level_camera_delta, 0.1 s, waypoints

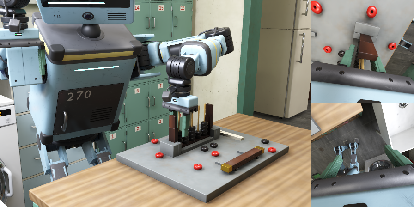R -376 176 962, 0 100 0, -84 0 -55, 110. L 80 384 1071, 0 100 -1, -70 0 71, 40. Base. Camera 476, 0 26 96, 100 -1 0

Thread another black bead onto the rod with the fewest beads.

L500499500500499500500 B500500500
